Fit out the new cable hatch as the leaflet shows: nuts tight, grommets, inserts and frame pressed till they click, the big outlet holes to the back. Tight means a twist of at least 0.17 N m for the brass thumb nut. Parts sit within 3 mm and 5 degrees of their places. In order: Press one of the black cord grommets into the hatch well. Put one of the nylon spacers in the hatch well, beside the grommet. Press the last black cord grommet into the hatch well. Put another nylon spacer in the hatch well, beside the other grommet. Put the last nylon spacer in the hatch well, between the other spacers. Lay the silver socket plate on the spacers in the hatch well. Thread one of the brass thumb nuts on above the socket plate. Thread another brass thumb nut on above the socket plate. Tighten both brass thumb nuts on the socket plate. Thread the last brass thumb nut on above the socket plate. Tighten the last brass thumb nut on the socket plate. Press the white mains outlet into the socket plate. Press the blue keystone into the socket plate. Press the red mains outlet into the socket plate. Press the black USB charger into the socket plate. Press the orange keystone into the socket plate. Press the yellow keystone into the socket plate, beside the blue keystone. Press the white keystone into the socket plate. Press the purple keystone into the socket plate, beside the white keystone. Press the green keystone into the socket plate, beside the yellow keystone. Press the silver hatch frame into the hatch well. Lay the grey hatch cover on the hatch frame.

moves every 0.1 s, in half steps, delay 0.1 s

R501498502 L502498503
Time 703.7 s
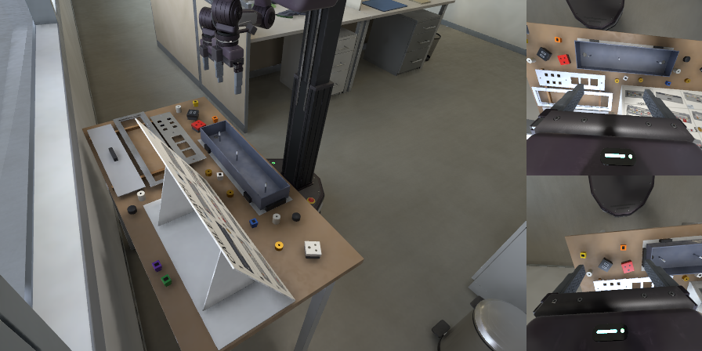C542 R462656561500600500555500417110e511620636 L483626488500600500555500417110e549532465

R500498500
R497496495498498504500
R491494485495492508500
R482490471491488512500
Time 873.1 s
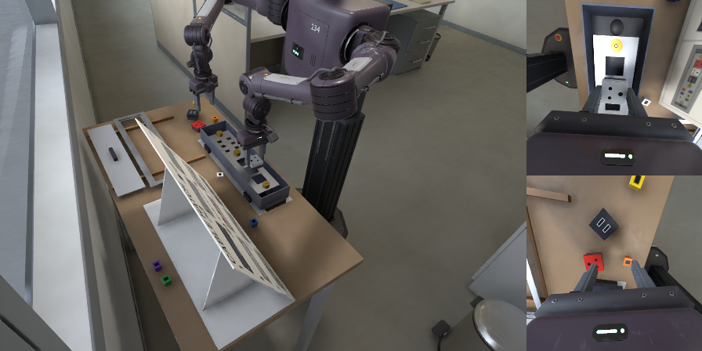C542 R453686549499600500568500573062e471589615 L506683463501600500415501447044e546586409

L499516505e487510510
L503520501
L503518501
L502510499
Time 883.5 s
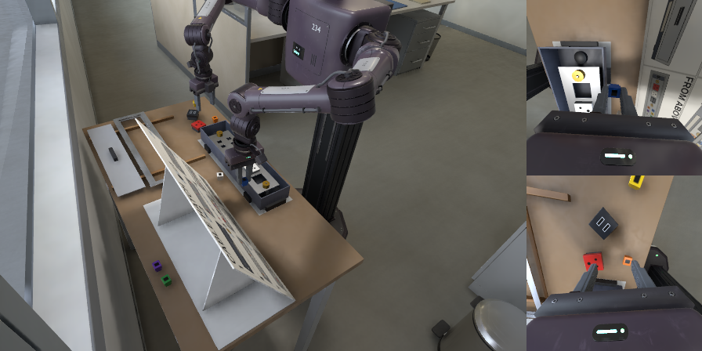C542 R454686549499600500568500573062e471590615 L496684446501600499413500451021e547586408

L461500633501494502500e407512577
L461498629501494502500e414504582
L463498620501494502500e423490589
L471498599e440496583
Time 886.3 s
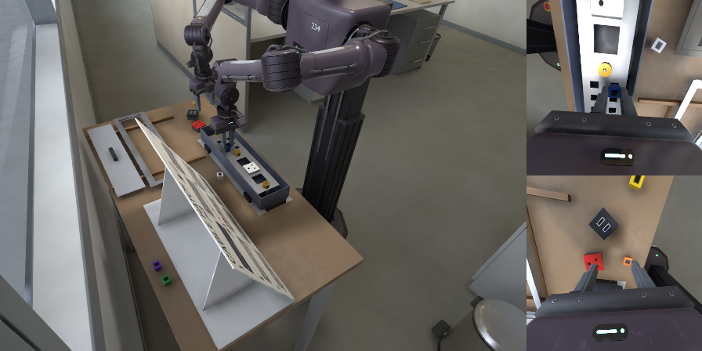C542 R454686549499600500568500573062e471589615 L481691491500600500416500445021e521588438

L500508500
hold
L502502499
L502502496
L505504497
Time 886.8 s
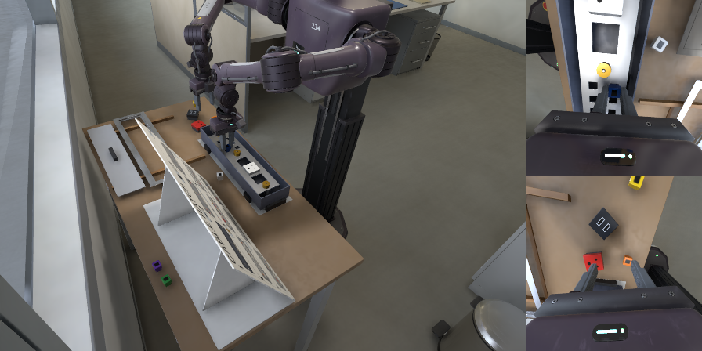C542 R454686549499600500568500573062e471589615 L481692491500600500416500445021e520589439

L506504499
L504504500
L504504502
L503506501
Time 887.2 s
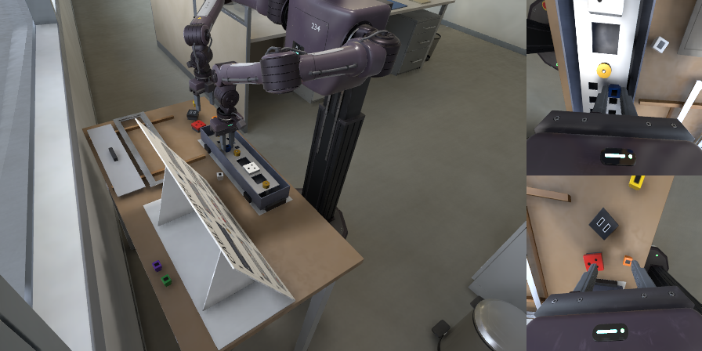C542 R454686549499600500568500573062e471589615 L481693491500600500416500445021e520589439

L502508499
hold
hold
L502510499
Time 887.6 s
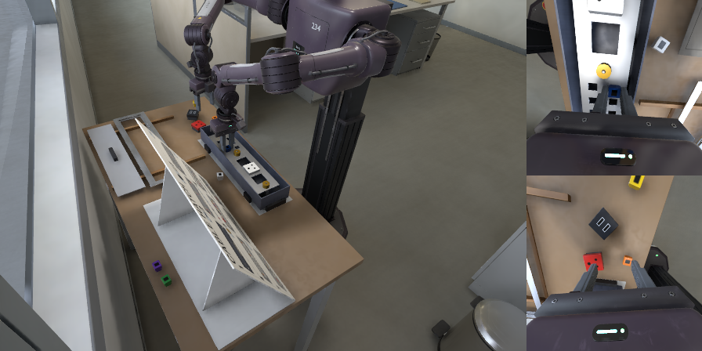C542 R454686549499600500568500573062e471589615 L481693491500600500416500445021e520590439

L502514499
L502518499
L502522499
hold
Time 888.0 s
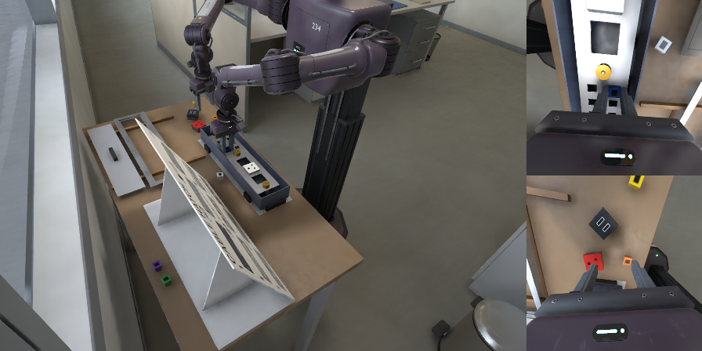C542 R454686549499600500568500573062e471589615 L481695491500600500416500445021e520591439

hold
L502510499
L502506499
L502500499
L502496499
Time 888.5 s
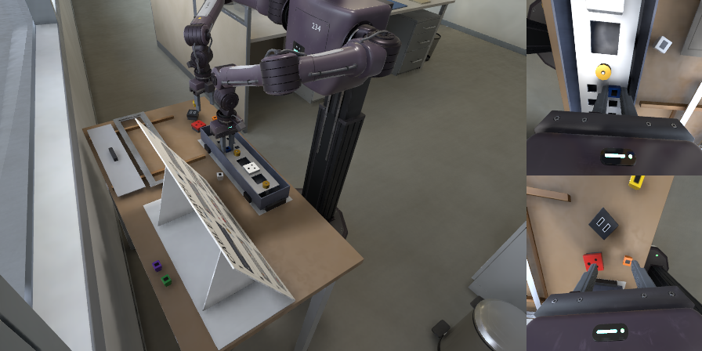C542 R454686549499600500568500573062e471589615 L481695491500600500416500445021e520591439

L502494499
hold
hold
L502494499500500500517
hold
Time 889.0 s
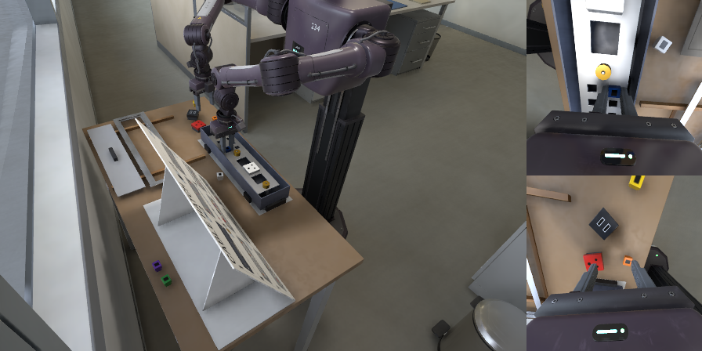C542 R454686549499600500568500573062e471589615 L481695491500600500416500445021e520591439

hold
hold
hold
hold
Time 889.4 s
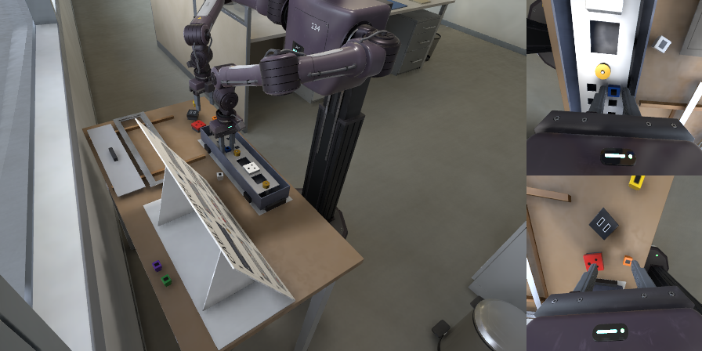C542 R454686549499600500568500573062e471589615 L481694491500600500416500445038e520590439

L504500500
hold
hold
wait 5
L503490498
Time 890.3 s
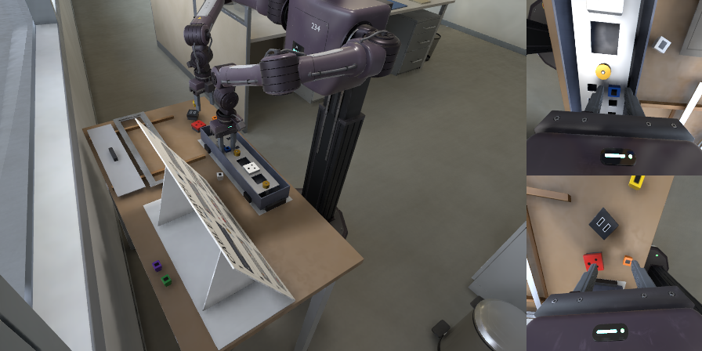C542 R454686549499600500568500573062e471589615 L481694491501600500416500445038e520590439

L505474497
R501498497 L513460487
R499498491 L526452470
R495504480 L542460446e535466442
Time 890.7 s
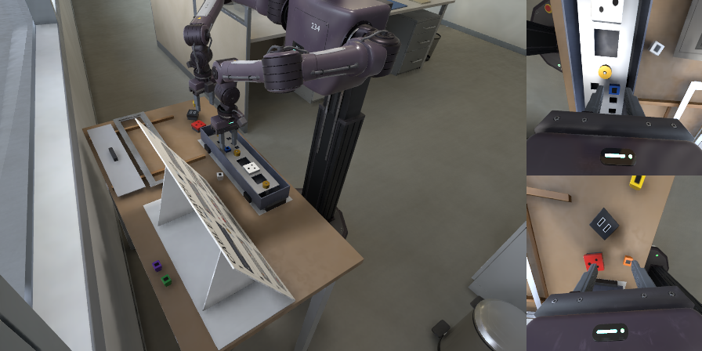C542 R453686549499600500568500573062e470589615 L483688489500600500416500445038e521587437

R489514469 L560478424e548472432
R483522464 L573494407e566482416
R482528462500500500500 L583498394e585486409
R486528469 L591500387e601486411
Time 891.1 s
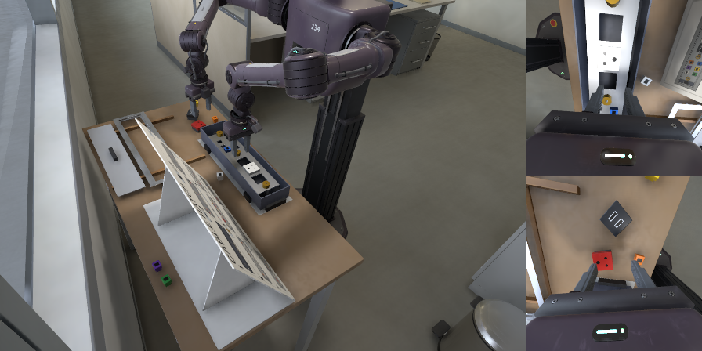C542 R450690542500600500568500573062e465590608 L496684471500600500416500445038e533581421

R493522481 L593500388e613486420
R497512490 L592498389500500500500e623488433
R501504497 L591498387e635492445
L591500384e645498457
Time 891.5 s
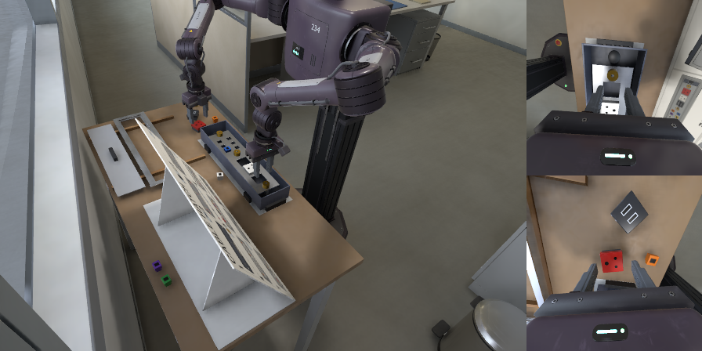C542 R448694538500600500568500573062e462592602 L518684443500600500416500445038e567578400

L590500385
L589500388e654530489
L588500391e655544505
L582502399e628538519
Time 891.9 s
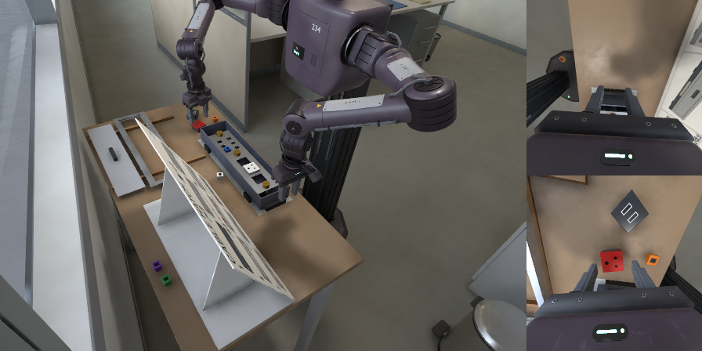C542 R448694538500600500568500573062e462591602 L538684418500600501416500445038e602584397

L568504415e591522522
L549506438
L530506461
L516504481
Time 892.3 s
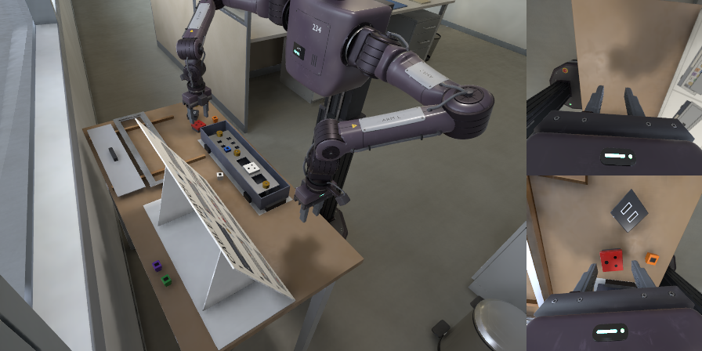C542 R448694538500600500568500573062e462592602 L549685404500600501416500445038e617588401

L506500494
hold
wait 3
R499498503
L500498504
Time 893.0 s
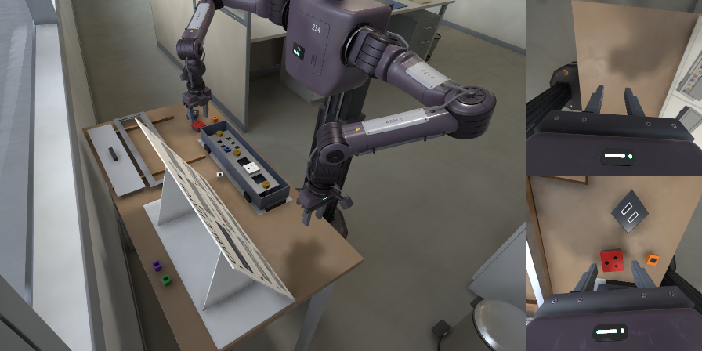C542 R448694538500600500568500573062e462592602 L550686403500600500416500445038e618588402

hold
R501500502
hold
hold
R500504500
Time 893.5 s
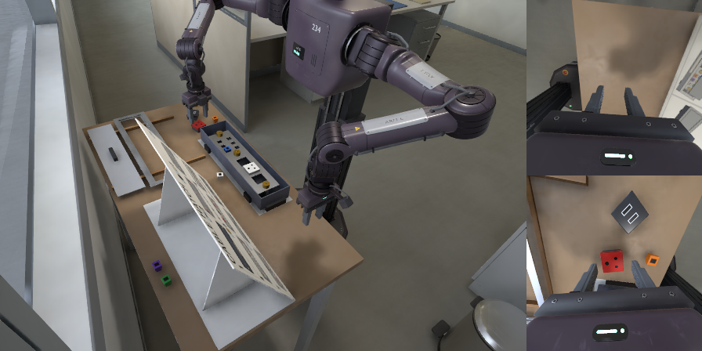C542 R448694538500600500568500573062e462592602 L550685403500600500416500445038e618588402

R500510496
R500520496499498498500
R499528498
R500526500
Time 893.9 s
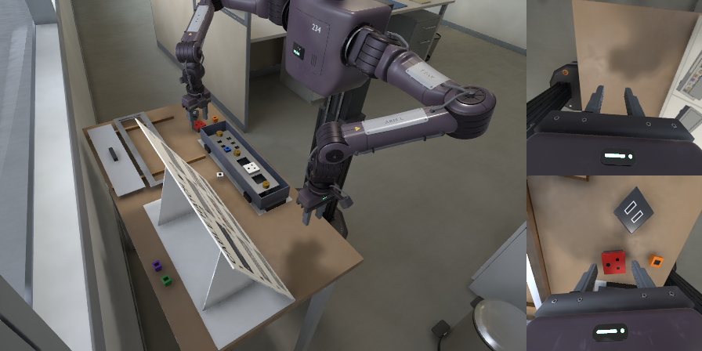C542 R447698537500600500568500574062e461592601 L550685403500600500416500445038e618588402

R501520502
R501510502
hold
hold
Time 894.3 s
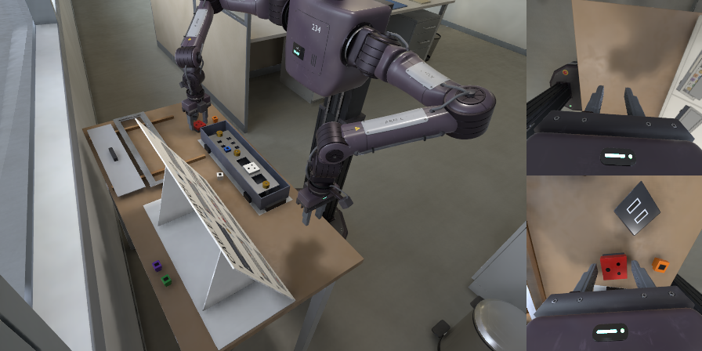C542 R447701537500600500568500574062e460594600 L550685403500600500416500445038e618588402

R501498502500500500460
R501500502500500500460
R501500502500500500460
hold
R501498502500500500460
R501498502500500500490
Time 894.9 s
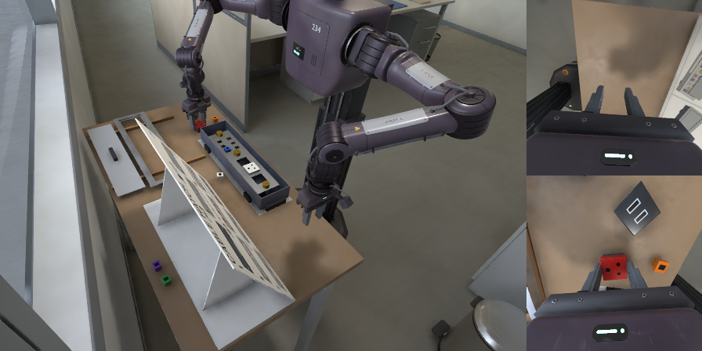C542 R447702537501600500568500574044e460594599 L550685403500600500416500445038e618588402

R500496500500500500490
R502482499500500500490
R503464501
R503440501
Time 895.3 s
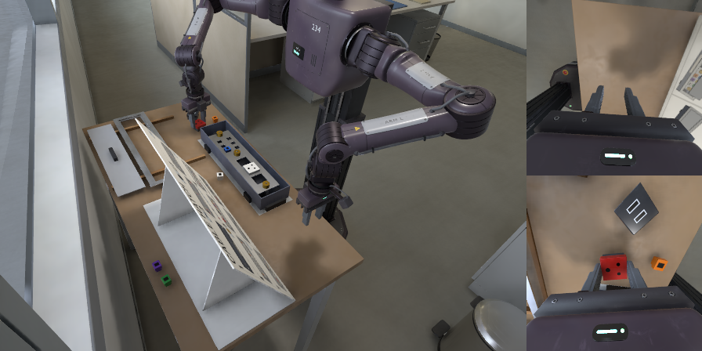C542 R447699537501600500568500574044e460594600 L550685403500600500416500445038e618588402

R506422494e503472510
R518430480500502500500e495476496
R532452464500504500500e487486478
R547476442500506500500e473496451
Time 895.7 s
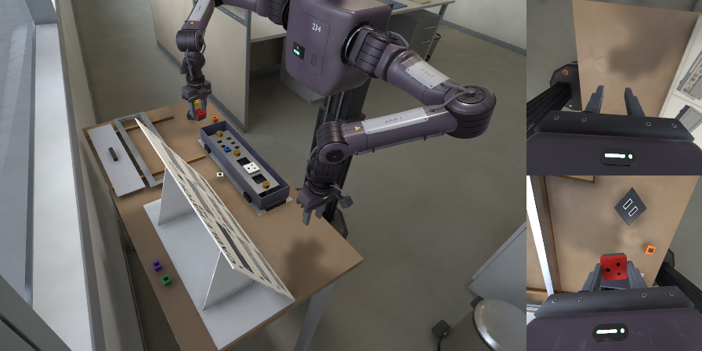C542 R450685534500600500568500573044e461589602 L550686403500600500416500445038e618588402

R560492422500506500500e464500424
R575500408500508500500e462504399
R584500396500508500500e463498377
R587498392500508500500e476490363 Le495498499
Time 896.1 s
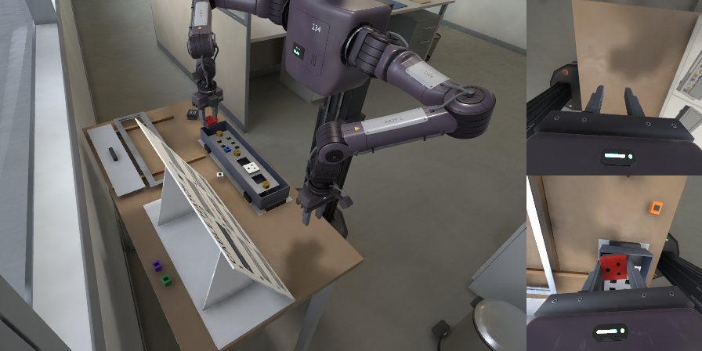C542 R464683515500600500572500569044e455588587 L550685403500600500416500445038e618588402

R587498392500510500500e489484355 L503500501
R588498394500510500500e504484355
R587498392497510499500e520500362
R587498392497510499500e533500365
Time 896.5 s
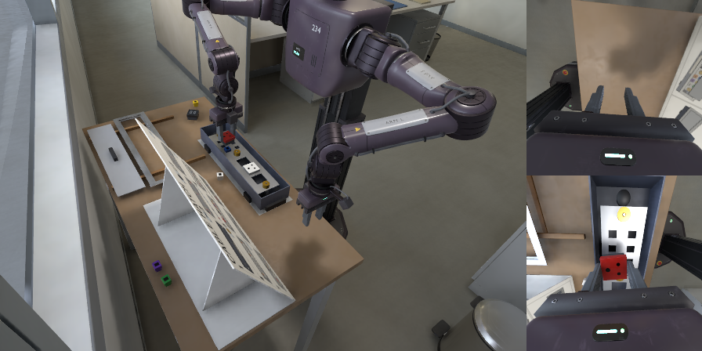C542 R483683491500600501577500564044e452586555 L550686403500600500416500445038e618588402

R585500397500510500500e549494365 Le493498497
R582498399498508501500e559488378
R577498407498508501500e568488391
R565496421497506499500e562492416
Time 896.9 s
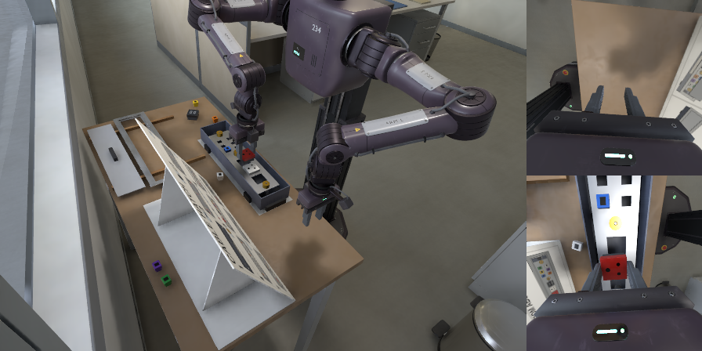C542 R502683467500600501581500558044e462585526 L550686403500600500416500445038e618588402

R548498441499506498500
R530504465
R515508482
R506514494498500501500
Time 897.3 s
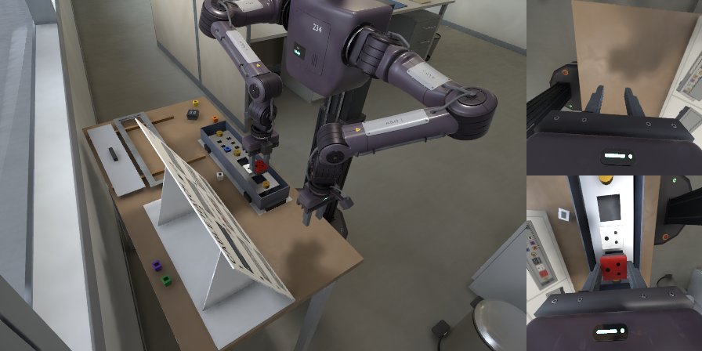C542 R511684455500600501584499555044e473584512 L550686403500600500416500445038e617587401

R503518501
R502516503
R501510502
R499506503
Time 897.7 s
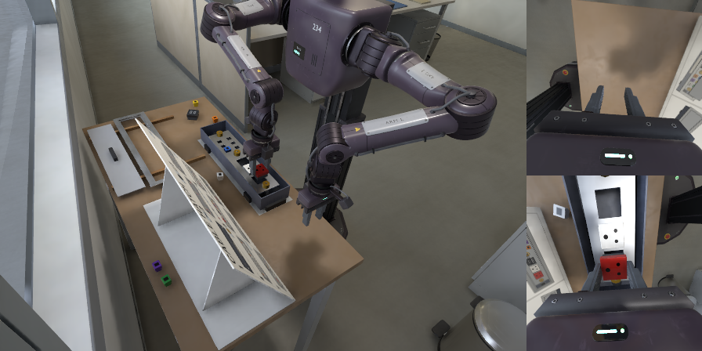C542 R511687455500600500584500555044e474587511 L550686403500600500416500445038e617588401

hold
hold
hold
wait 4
R502506503
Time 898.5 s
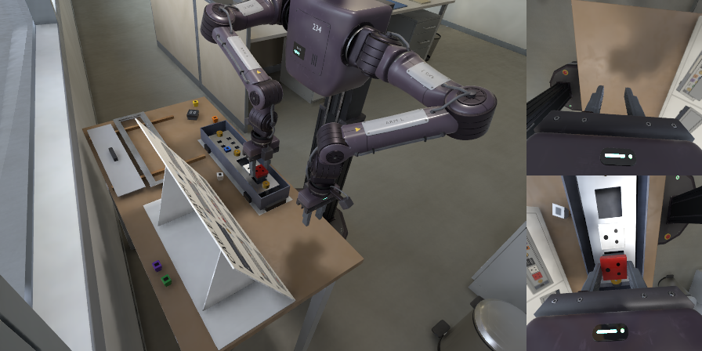C542 R511688455500600500584500555044e474587511 L550686403500600500416500445038e617588401

R504512502
R501514502
R499514503
R501514502
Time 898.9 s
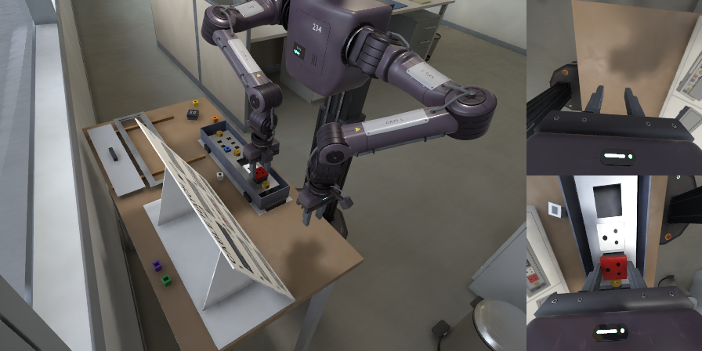C542 R511691455500600500584500555044e475589510 L550686403500600500416500445038e617588401

R501516502
R499518503
R499514503
R499506503
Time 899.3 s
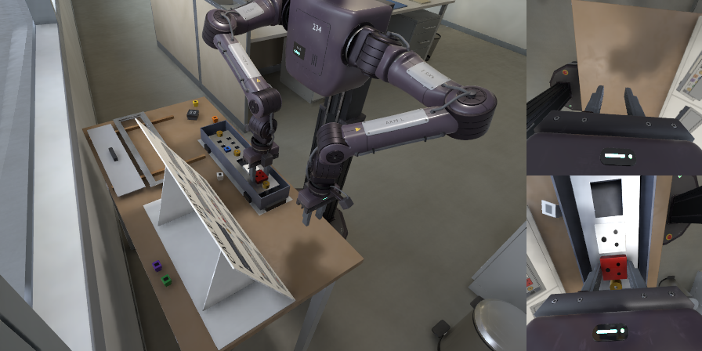C542 R512695455500600500584500555044e475591510 L550686403500600500416500445038e617588401

hold
hold
R499508503
R499516503
R499524503
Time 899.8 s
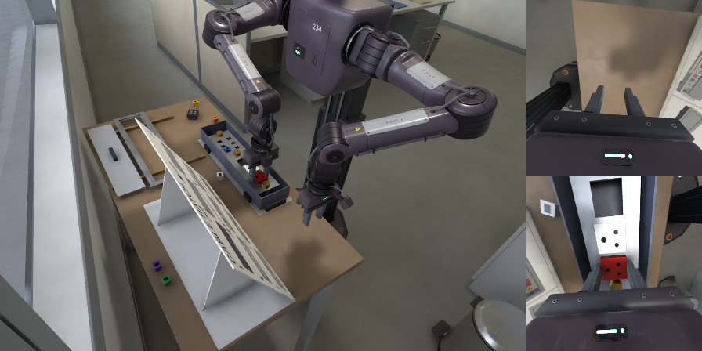C542 R512695455500600500583500555044e476592510 L550685403500600500416500445038e617587401

R499530503
hold
hold
R499522503
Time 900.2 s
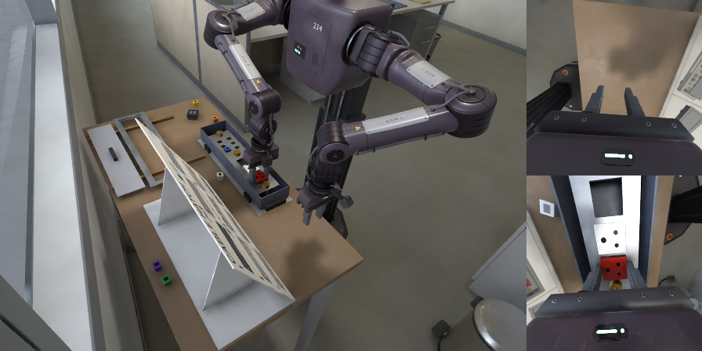C542 R512695455500600500583500555044e476592510 L550686403500600500416500445038e617587401

R499514503
R502504503
R502496503
R502494503
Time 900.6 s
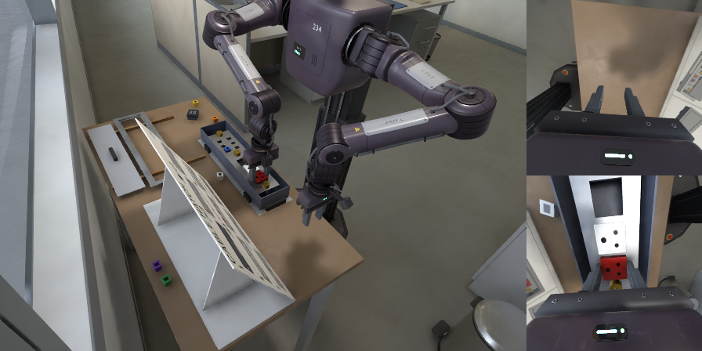C542 R512695455500600500583500555044e475592510 L550686403500600500416500445038e617588401

hold
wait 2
R501494502500500500518
hold
hold
